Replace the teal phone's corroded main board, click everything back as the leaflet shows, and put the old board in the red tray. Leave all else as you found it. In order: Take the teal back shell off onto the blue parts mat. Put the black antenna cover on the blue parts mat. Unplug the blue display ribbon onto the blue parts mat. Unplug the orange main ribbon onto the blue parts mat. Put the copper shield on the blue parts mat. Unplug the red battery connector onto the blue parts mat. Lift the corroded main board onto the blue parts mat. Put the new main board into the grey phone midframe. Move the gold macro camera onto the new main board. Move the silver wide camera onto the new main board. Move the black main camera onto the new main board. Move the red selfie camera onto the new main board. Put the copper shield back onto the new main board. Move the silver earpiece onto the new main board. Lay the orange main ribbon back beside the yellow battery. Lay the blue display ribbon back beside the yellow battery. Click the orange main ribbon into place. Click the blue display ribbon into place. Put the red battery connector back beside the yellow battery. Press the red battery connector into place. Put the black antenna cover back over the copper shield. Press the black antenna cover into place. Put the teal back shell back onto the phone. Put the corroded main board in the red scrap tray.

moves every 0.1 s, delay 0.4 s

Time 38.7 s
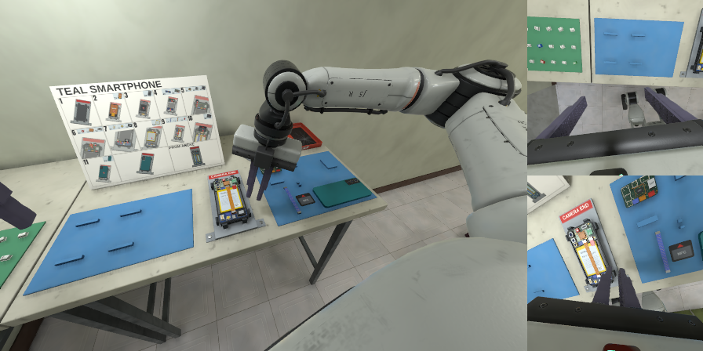C542 R495585324482598506597519487015e582523324 L406552275500600500588500548128e390490202 E472542

R491515498e487502501
R496512499
hold
hold
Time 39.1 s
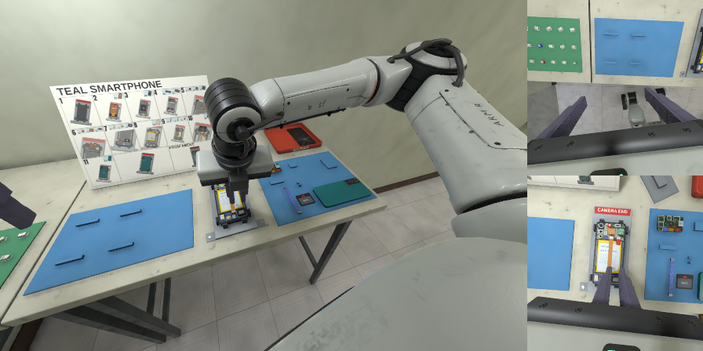C542 R485586322490595531596501528015e562517327 L406552275500600500588500548128e390490202 E472542

hold
R499503500
R499505499
R499506499
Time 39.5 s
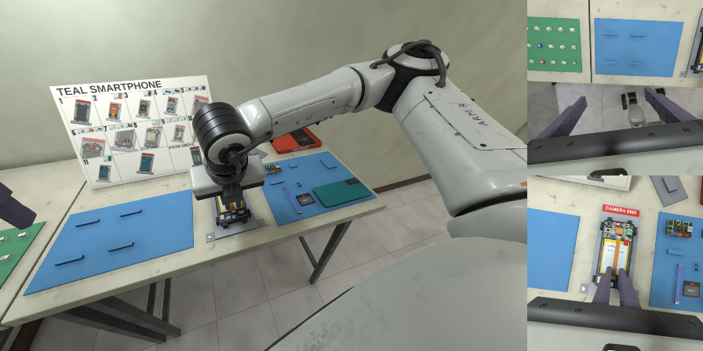C542 R482591322490594533595500531015e558518327 L406552275500600500588500548128e389490202 E472542

R500506500
hold
hold
hold
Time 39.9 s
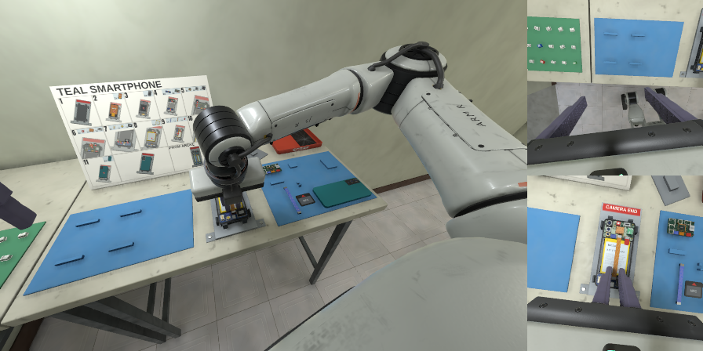C542 R482592322490594533595500531015e558519327 L406552275500600500588500548128e389490202 E472542

R500500500500500500494
hold
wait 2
R500500500500500500497
hold
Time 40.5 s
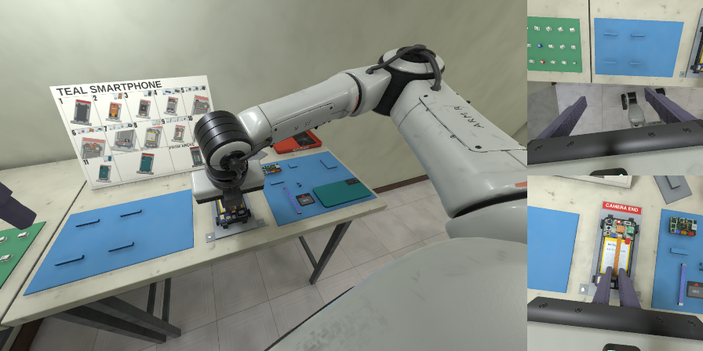C542 R482593322490594533595500531015e558519328 L406552275500600500588500548128e389490202 E472542

hold
R500500500500500500497
R500499500
R500498500
R500497500
R500497500
R500498500
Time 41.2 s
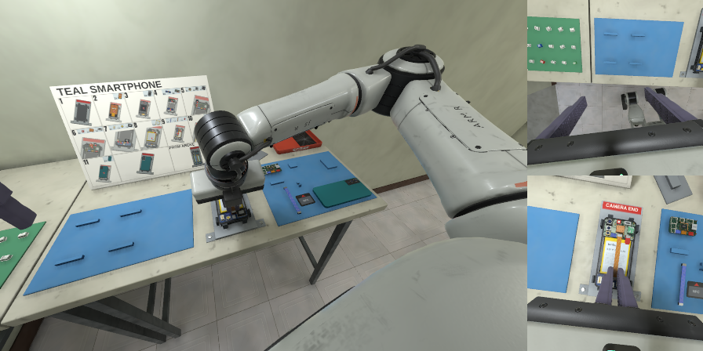C542 R482593322489594532595500531009e558519328 L406552275500600500588500548128e389490202 E472542

hold
R500501500
R500503500
R500503500
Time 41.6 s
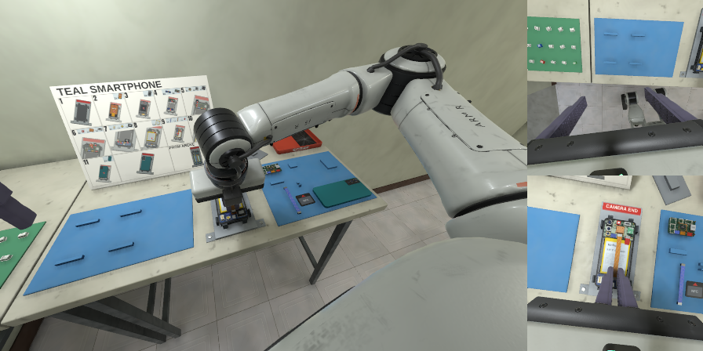C542 R482592322489594533595500531009e558519327 L406552275500600500588500548128e389490202 E472542

hold
hold
R500500500500500500507
hold
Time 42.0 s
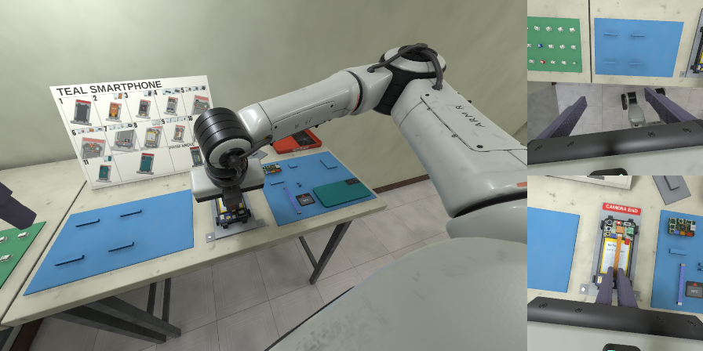C542 R482593322490594533595500530009e558519328 L406552275500600500588500548128e389490202 E472542

hold
hold
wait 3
R500498500
R500496501498500499500
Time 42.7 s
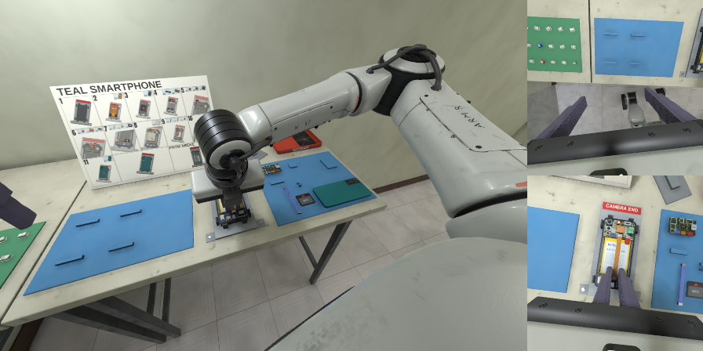C542 R482593322489594532595500531016e558519328 L406552275500600500588500548128e389490202 E472542

R497498509490500496500
R494502518481500494500
R494503519478500494500
R494502516481500495500
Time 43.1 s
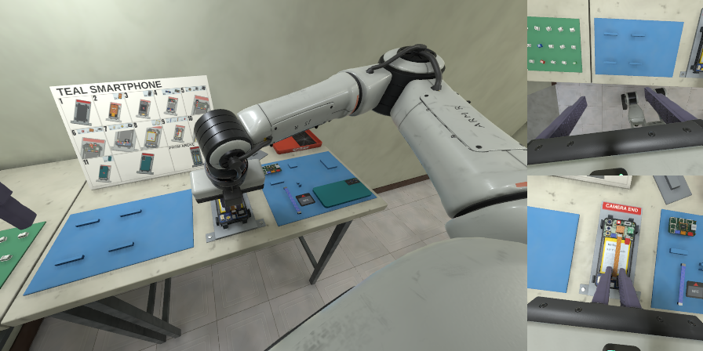C542 R482593322490594532595500531016e558519328 L406552275500600500588500548128e389490202 E472542

R496503509490500497500
R499504503497500499500
hold
R501501501501500500500
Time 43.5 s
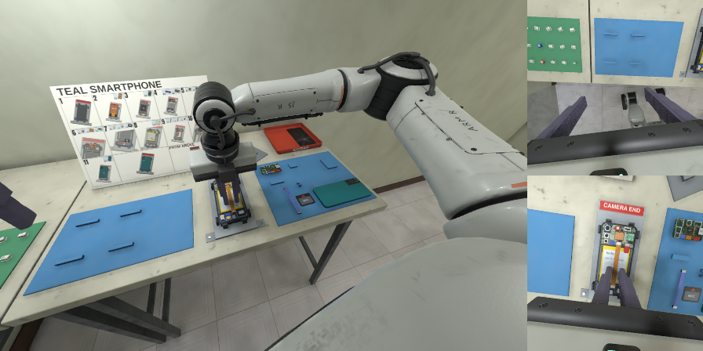C542 R480593328497600509595500530016e557522328 L406552275500600500588500548128e389490202 E472542

hold
R500500500
R500500500500500500492
hold
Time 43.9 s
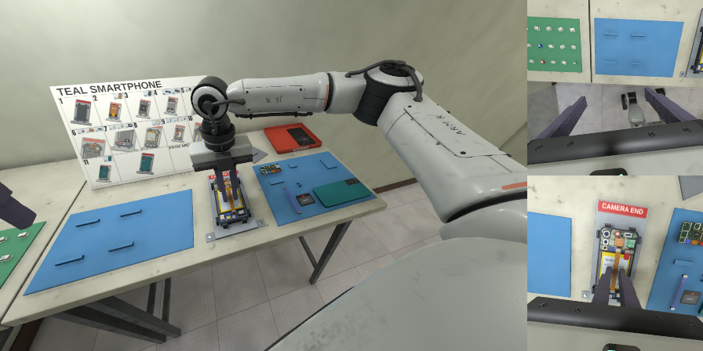C542 R479594330500600499595500530016e554525329 L406552275500600500588500548128e389490202 E472542

hold
hold
hold
R500500500
hold
